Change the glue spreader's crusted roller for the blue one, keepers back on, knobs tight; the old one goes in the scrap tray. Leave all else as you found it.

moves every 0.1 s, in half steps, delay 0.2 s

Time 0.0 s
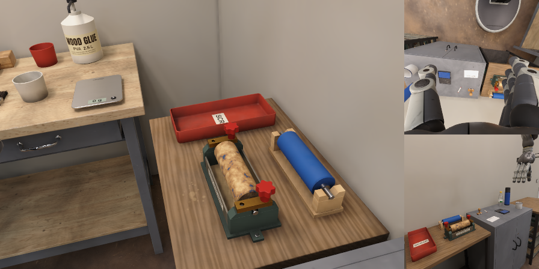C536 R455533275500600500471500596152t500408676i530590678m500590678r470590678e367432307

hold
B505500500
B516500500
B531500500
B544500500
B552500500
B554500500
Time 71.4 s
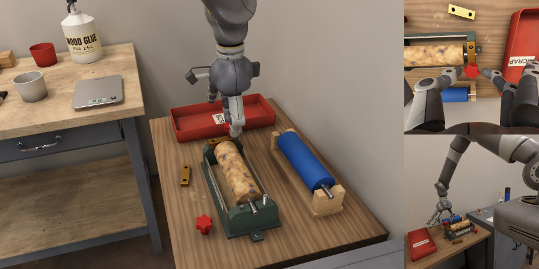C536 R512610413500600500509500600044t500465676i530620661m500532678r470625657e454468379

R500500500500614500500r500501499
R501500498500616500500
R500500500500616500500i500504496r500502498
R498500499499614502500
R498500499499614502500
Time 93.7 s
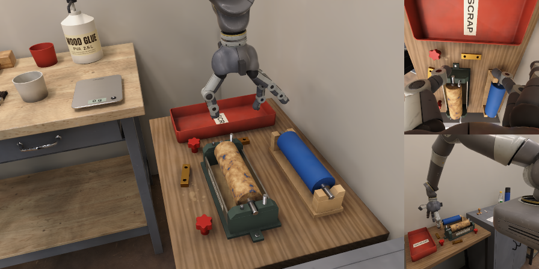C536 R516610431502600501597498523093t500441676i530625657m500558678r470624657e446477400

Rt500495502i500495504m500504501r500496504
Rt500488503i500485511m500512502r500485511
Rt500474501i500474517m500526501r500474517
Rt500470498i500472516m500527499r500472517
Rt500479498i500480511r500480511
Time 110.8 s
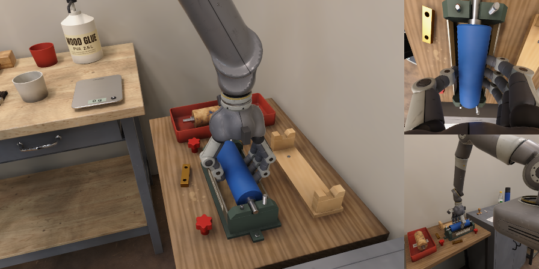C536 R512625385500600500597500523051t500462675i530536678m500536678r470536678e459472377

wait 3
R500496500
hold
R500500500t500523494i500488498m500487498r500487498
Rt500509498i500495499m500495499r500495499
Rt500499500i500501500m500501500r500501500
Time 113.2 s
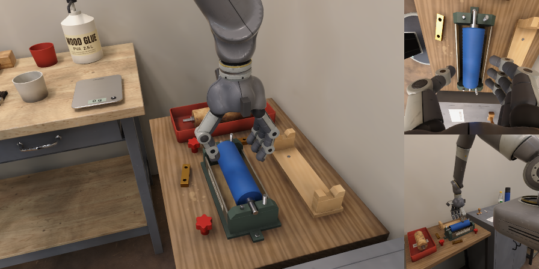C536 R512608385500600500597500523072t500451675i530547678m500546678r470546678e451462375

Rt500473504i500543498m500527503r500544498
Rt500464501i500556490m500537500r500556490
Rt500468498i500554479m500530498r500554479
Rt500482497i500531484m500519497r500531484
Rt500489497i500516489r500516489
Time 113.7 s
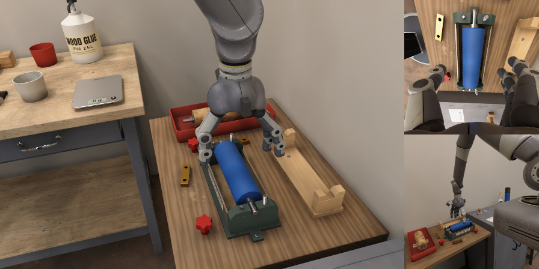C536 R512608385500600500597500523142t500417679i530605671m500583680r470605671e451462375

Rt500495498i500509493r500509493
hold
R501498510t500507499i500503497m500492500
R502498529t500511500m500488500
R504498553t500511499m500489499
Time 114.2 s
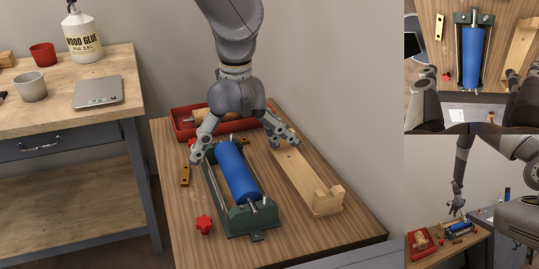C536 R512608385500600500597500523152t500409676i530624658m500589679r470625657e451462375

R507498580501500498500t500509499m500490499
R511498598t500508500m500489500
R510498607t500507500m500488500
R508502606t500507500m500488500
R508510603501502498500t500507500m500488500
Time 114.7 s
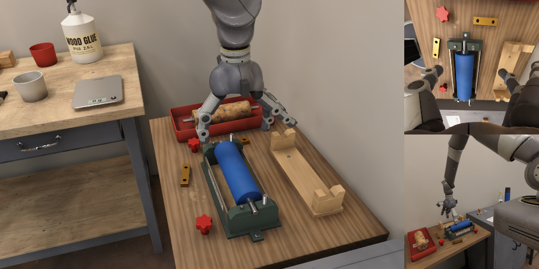C536 R514608408500600500597499522121t500425676i530624657m500569678r470625657e449467386

R507526592t500507500m500488500
R508548571501500498500t500508499m500495500
R507568548t500508499m500495500
R504578525t500509500m500496500
R500572509t500509500
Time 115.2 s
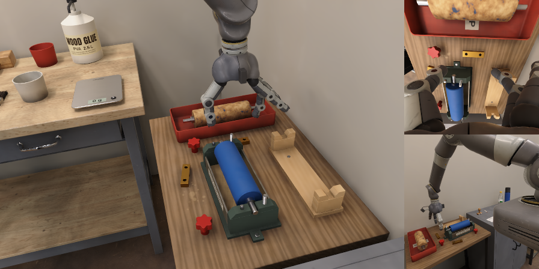C536 R516618430501600500598499522098t500435676i530625657m500556678r470625657e450481399

R500556500t500500501m500496500
R501536498t500508500i500496504m500482498r500498502
R501516498501500498500t500503500i500501500m500499500r500500499
Rm500504500
Rt500502500i500501499
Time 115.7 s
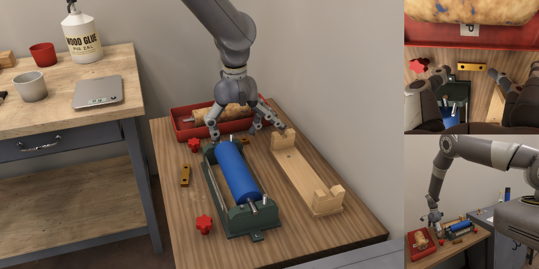C536 R517631431501600500598499522077t500443676i530624658m500543677r470623658e454491401

Ri500501499r500503497
Rr500503497
R501504498r500503497
R503506499500502500500
R503508499r500503497
R500510500r500503497
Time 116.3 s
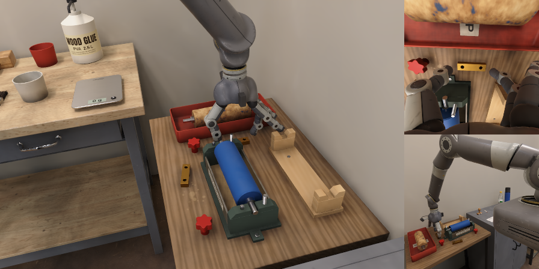C536 R517631431502600500598498521084t500445676i530623658m500552678r470619662e454491401

R498510499r500503497
R500508500r500504497
R500508500
R500510500
R500510500r500505496
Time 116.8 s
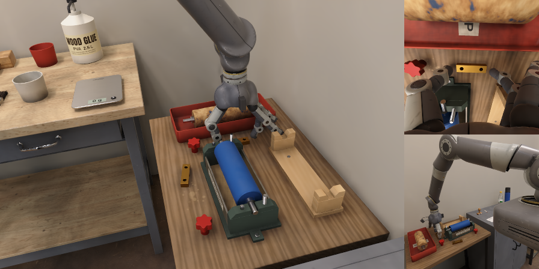C536 R517634431502600500598498521084t500445676i530623658m500552678r470617663e454493401

R500508500r500505496
hold
hold
Rr500502498
hold
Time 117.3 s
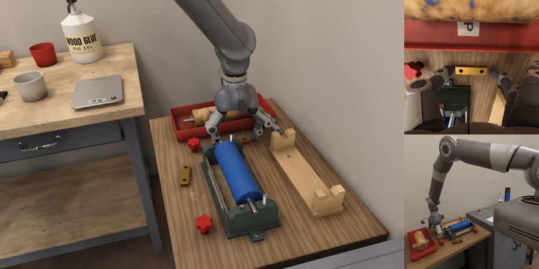C536 R517636431502600500598498521084t500445676i530623658m500552678r470623659e455494402

Rt500504499m500495500r500502498
hold
Rt500505500m500495500
Rt500505500m500495500
Rt500505500m500495500
Rt500505500m500495500
Rt500501500i500501499m500498500
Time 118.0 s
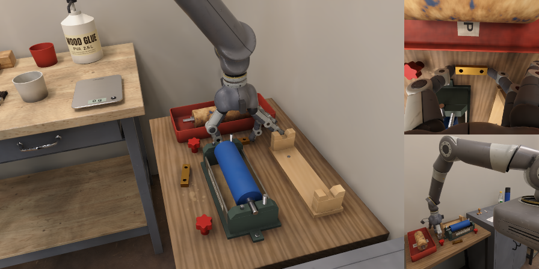C536 R517636431502600500598498521073t500450676i530623658m500546678r470622660e455494402

R500500500500498500500t500506500i500499501m500490499r500500499
Rt500512499i500495504m500481497r500497503
Rt500514498i500492507m500478496r500493505
Rt500516498i500491507m500477496r500493505
R498490499i500492506r500492506
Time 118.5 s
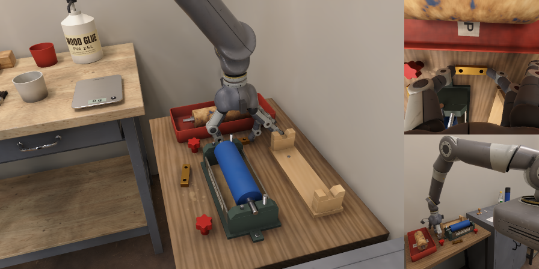C536 R517636431502600500598498522068t500452676i530619662m500544678r470617663e455494401

R498472499i500492506r500492505
R500450500i500493505r500492505
R501432498
R498420492i500499501m500477495r500493504
R490408481e467430486
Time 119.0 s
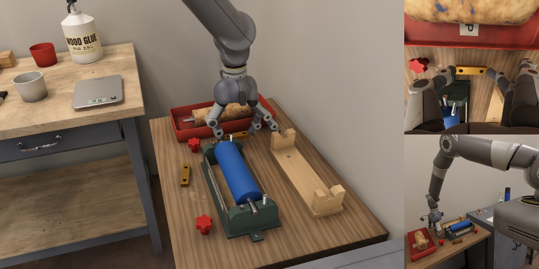C536 R517626431502600501598498522068t500453676i530607671m500544678r470606671e453487400

R480414466
R470440448r500496502
R465472432
R465494429
R468506443
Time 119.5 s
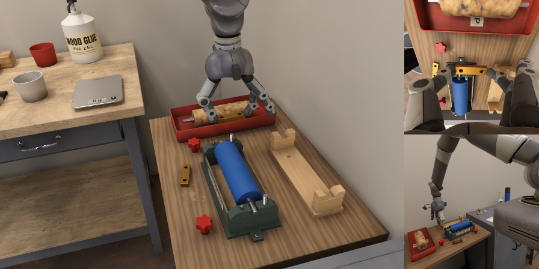C536 R511608420502600501598498522068t500453676i530607671m500544678r470599675e445469393

R480516466r500498501
R492516486
R498510496
hold
hold
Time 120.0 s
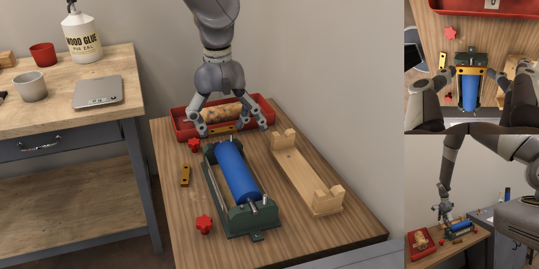C536 R506611411502600501598498522068t500453676i530607671m500544678r470597676e445466390

R500498500500498500500
R500500500
R500502500
R500506500
R502510501
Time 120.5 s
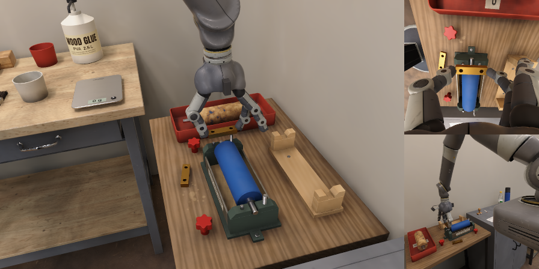C536 R506612411502600500597498523068t500453676i530607671m500544678r470597676e445466390

R500510500
R498510499
R498510499
R500510500
R501510498
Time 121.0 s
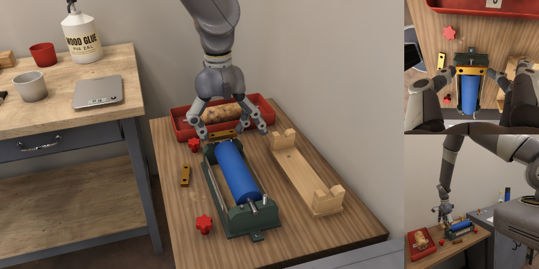C536 R506615411502600500597498523068t500453676i530607671m500544678r470597676e447468390

R501510498
R500510500
R500510500
R500510500
R500510500
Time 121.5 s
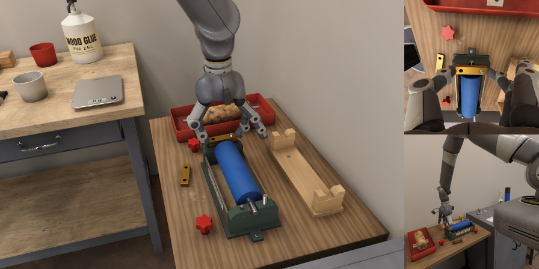C536 R506618411502600500597498523068t500453676i530607671m500544678r470597676e448470391

hold
hold
R500500500
hold
hold
hold
R500500500
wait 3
R500502500t500511498i500501499m500483497
R501504498500498500500t500504500m500494500
Rt500499500i500501500m500501500
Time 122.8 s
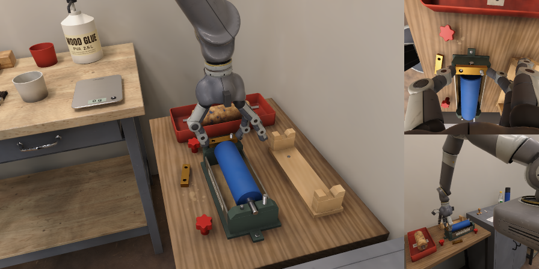C536 R506619411502600501597498522068t500453676i530606672m500544678r470597676e449471391

R500504500500500500500t500498500m500502500
Rt500497500m500503500
R500498500t500496500m500503500
R498478499t500489500i500509494m500511500r500514492
R498458499500496500500t500491500i500513490m500509500r500517490
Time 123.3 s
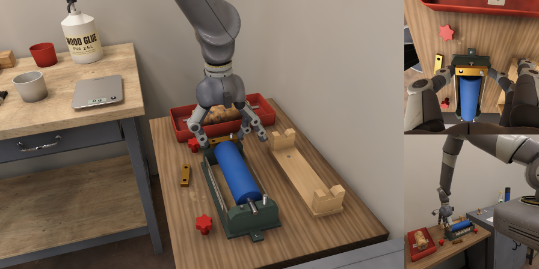C536 R506619411502600501597498523075t500450676i530606671m500548678r470597676e449471391

R495454504500478500500r500516490
R489464507500454500500r500514490
R481480512499426502500i500506495r500512491
R477492517499404502500i500505496r500509493
R476498518500396500500
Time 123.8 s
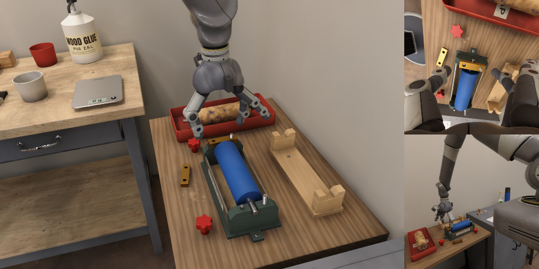C536 R503610413501600501583498555092t500441676i530614666m500556678r470620661e446464386

R475500520500394500500i500505496r500502498
R475500520499394502500i500505496
R475500520499396502500i500505496
R476500518500396500500i500505496
R476500518500394500500i500505496
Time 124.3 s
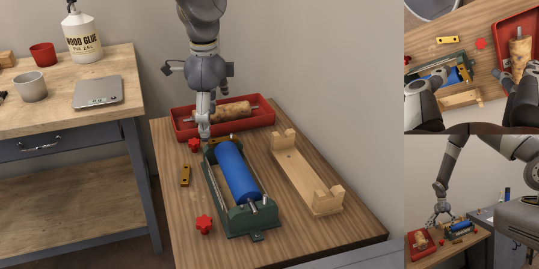C536 R496609419500600501497499600092t500441676i530620661m500556678r470624657e450462378

R475500520500394500500
R473502519498396499500e508504491
R476508518498396499500e510506494
R476516518500400500500e517514494
R482542515500418500500
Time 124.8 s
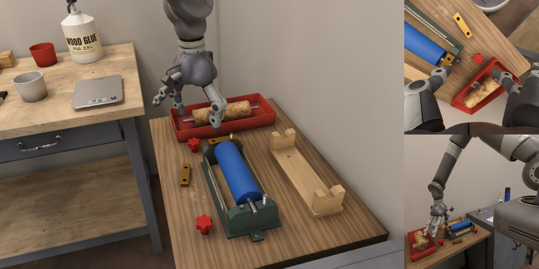C536 R489610424500600500413500549092t500441676i530624657m500556678r470624657e453463374

R487566511500442500500
R492566507502470501500
R496552502
R498528499
R500508500
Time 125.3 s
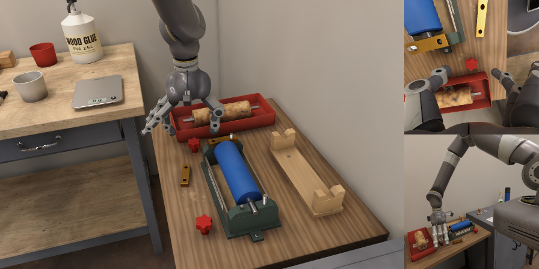C536 R486624426499600500400499504092t500441676i530625657m500556678r470624657e460474377

hold
R501500498
hold
hold
Rt500508500m500492500
R501504498t500512500m500488500
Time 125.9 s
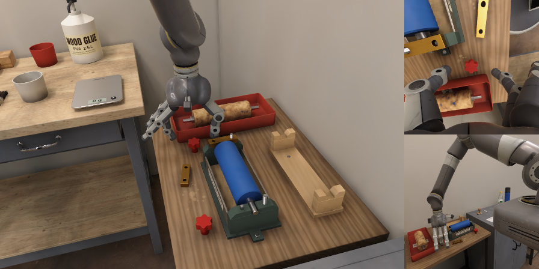C536 R486626426500600500400500504092t500441676i530625657m500556678r470624657e460474378

R501508498m500488500
R501510498t500511500m500488500
R500508500t500511500m500488500
R500508500t500512500m500488500
R500510500t500512500m500495500
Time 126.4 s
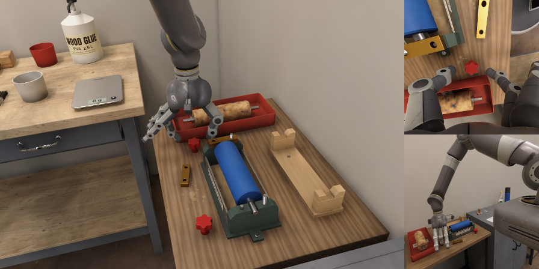C536 R486628426500600500400500505061t500455676i530625657m500540678r470624657e461476378

R500510500t500505500m500495500
R500510500t500506500m500496500
R498510499t500503499i500499501m500494499r500499501
R498510499t500503500i500500499m500498500r500500499
R500508500i500500499
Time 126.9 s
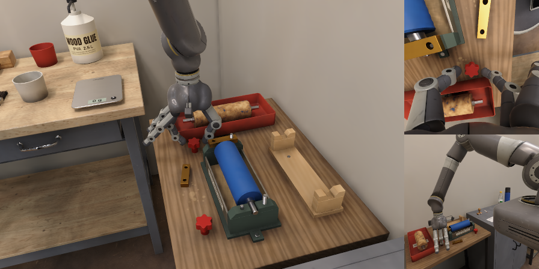C536 R486630426500600500400500505041t500466676i530625657m500531678r470624657e462478379

R500506500t500501500i500501499r500501499
hold
hold
hold
Rt500505500m500495500
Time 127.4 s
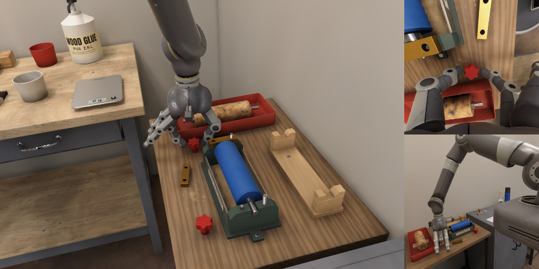C536 R486632426500600500400500505039t500468676i530625656m500530678r470625657e462479380

hold
Rt500505500m500495500
Rt500505500m500495500
Rt500501500m500498500
Rt500508497i500496503m500486495r500496503
Rt500517494i500493506m500473489r500493506
Rt500523491i500493506m500466484r500493506
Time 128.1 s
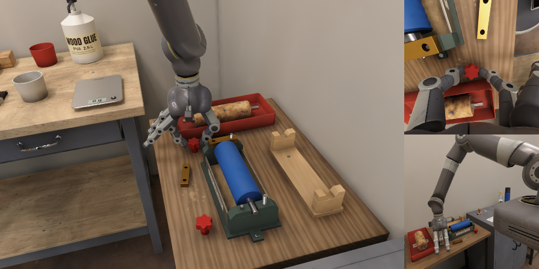C536 R486632426500600500400500505029t500473676i530624657m500525678r470624657e462479380

Ri500492506r500492506
Ri500492506m500466484r500492506
R500496500i500492506m500466485r500492506
R500478500i500492505r500492505
R500456500i500492505r500492505
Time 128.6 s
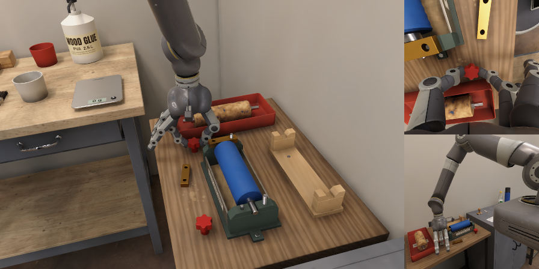C536 R486632426500600500400500505026t500474675i530612667m500524678r470612667e462479380

R501436498i500492505r500492505
R507422495i500492505r500492505
R520410489i500492504r500492504
R537410480499498502500
R563436467499496502500
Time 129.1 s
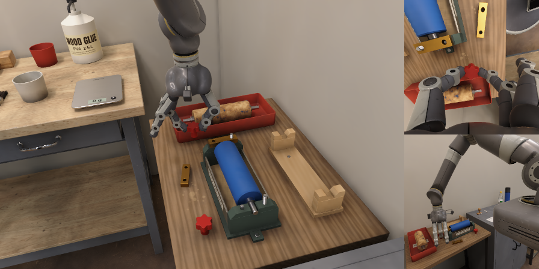C536 R488613425500600500400500504026t500474675i530600674m500523678r470600674e457466372

R583468455500496500500i500497501r500497501
R587494453
R577506459500498500500
R551516471
R524520486500498500500
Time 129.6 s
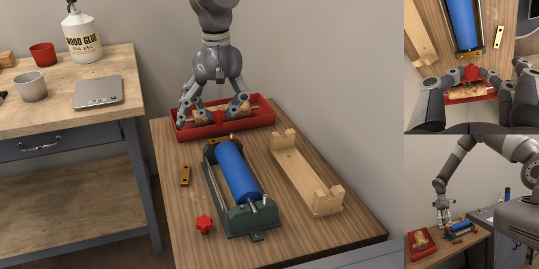C536 R508605414500600500400500501026t500474675i530595676m500523678r470595676e462467360

R509514496
hold
hold
hold
hold
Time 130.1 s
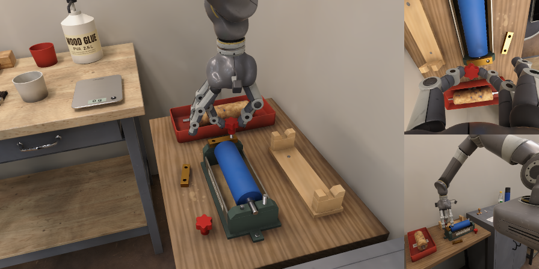C536 R512608412499600500400499500026t500474675i530595676m500523678r470595676e464470360

R500502500
R500506500
R500508500
R500508500
R500508500
R498508499
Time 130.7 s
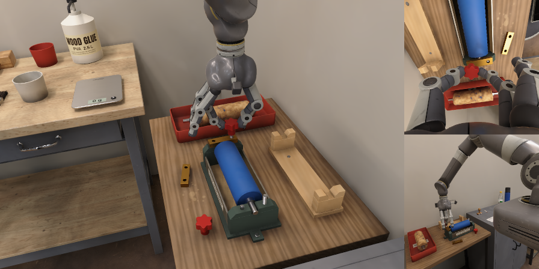C536 R512609412500600500400500500026t500474675i530595676m500523678r470595676e464471360

R498510499
hold
R500500500
R500500500
hold
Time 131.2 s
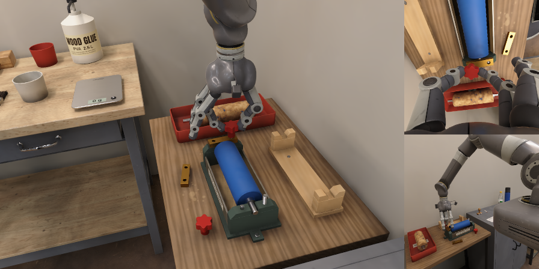C536 R512610412500600500400500500026t500474675i530595676m500523678r470595676e465471360

hold
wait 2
R500500500500548500500
R498500499498596499500
R498500499498610499500
R500500500500610500500
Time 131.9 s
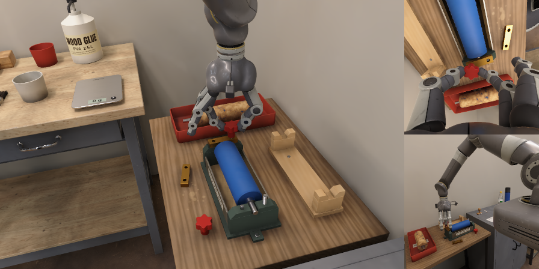C536 R512610412500600500407500536026t500474675i530595676m500523678r470595676e463470364

R500500500500614500500
R500500500500616500500
R500500500498616499500
R500500500498616499500
R500500500500616500500
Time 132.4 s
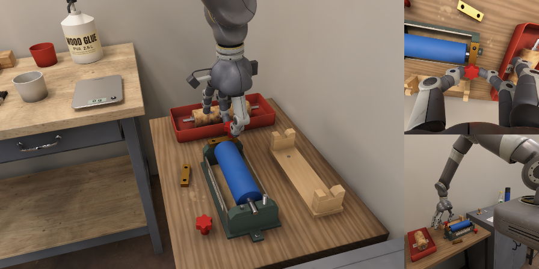C536 R511610413500600500489500599026t500474675i530595676m500523678r470595676e458468373

R500500500500616500500
R500500500500616500500e473502547
R500500500500616500500
R500500500500616500500
R500500500499616502500
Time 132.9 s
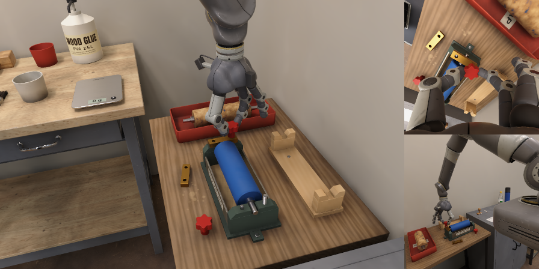C536 R512610413500600501585500553026t500474675i530595676m500524678r470595676e451468385

R501500498499614502500
R501500498500614500500
R499500497498616499500
R499500497499616502500
R499502497500616500500
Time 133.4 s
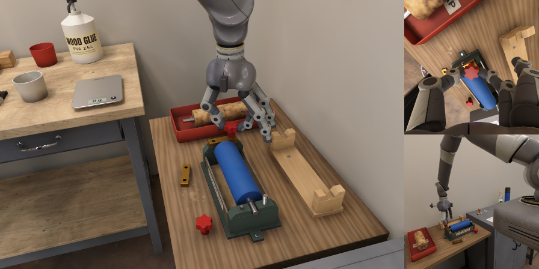C536 R512610413500600500584500446026t500474675i530595676m500523678r470595676e444471396

R499500497500616500500
R498500499500616500500
R498502499500616500500
R498502499500614500500
R498500499500612500500
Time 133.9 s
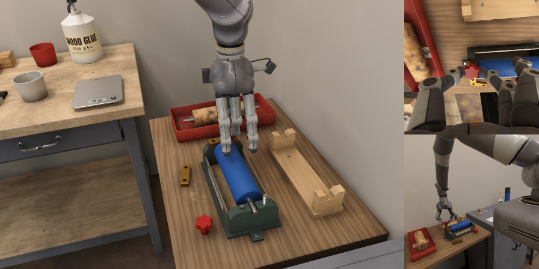C536 R512611413500600500488500401026t500474675i530595676m500523678r470595676e437477408

R500500500500576500500
R500500500500528500500
hold
hold
Rt500514495m500479492
